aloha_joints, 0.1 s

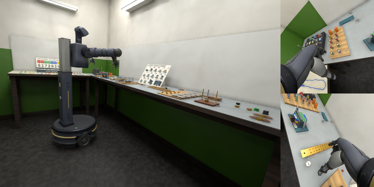R joints 97 63 -92 127 71 -61 41, 476 -176 987, 1 1 -100, 88 48 2, 70, tips 15 -12 123, 15 105 124, 6 43 74, -10 40 66, -21 39 60. L joints 67 90 -53 125 73 -75 45, 454 395 1027, 0 0 -100, -99 -15 0, 62, tips 15 5 125, 15 -99 126, 6 -44 74, -10 -40 66, -21 -39 60. Torso joints 651. Base. Camera -721 -1656 1025, 76 62 -19, 64 -76 8
[1.177, 1.567, -0.927, 2.173, 1.267, -1.306, 0.784, 0.64, 0.015, 0.005, 0.125, 0.015, -0.099, 0.126, 0.006, -0.044, 0.074, -0.010, -0.040, 0.066, -0.021, -0.039, 0.060, 1.687, 1.105, -1.600, 2.221, 1.244, -1.068, 0.716, 0.73, 0.015, -0.012, 0.123, 0.015, 0.105, 0.124, 0.006, 0.043, 0.074, -0.010, 0.040, 0.066, -0.021, 0.039, 0.060, 0.651, 0.000, 0.000, 0.000]

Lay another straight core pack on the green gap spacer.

[1.177, 1.567, -0.927, 2.174, 1.267, -1.307, 0.784, 0.64, 0.015, 0.005, 0.125, 0.015, -0.099, 0.125, 0.006, -0.044, 0.074, -0.010, -0.040, 0.066, -0.021, -0.039, 0.060, 1.682, 1.274, -1.584, 2.273, 1.202, -1.131, 0.800, 0.73, 0.015, -0.011, 0.124, 0.015, 0.104, 0.124, 0.006, 0.044, 0.074, -0.010, 0.040, 0.066, -0.021, 0.039, 0.059, 0.651, 0.000, 0.000, 0.000]
